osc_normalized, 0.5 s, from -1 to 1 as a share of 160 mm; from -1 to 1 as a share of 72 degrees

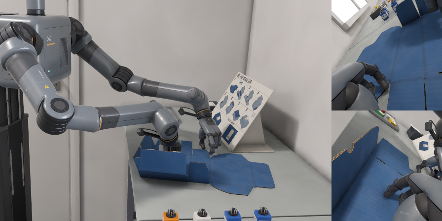R 556 -34 17, 2 2 -100, 10 100 2, 59, tips 17 -6 123, 28 94 125, 6 44 73, -13 40 65. L 687 179 9, 6 -5 -100, -60 80 -8, 38, tips 15 -9 113, 27 -82 114, 6 -44 75, -13 -40 66. Base. Camera 762 -1370 600, -16 95 -27, 98 18 5

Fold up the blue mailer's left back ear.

[0.000, 0.000, 0.000, 0.000, 0.000, 0.000, -0.16, 0.000, 0.000, 0.000, 0.000, 0.000, 0.000, 0.000, 0.000, 0.000, 0.000, 0.000, 0.000, 0.004, -0.006, 0.041, 0.000, 0.000, 0.000, 0.53, 0.022, -0.020, -0.002, 0.000, 0.000, 0.000, 0.000, 0.000, 0.000, 0.000, 0.000, 0.000, 0.000, 0.000, 0.000]
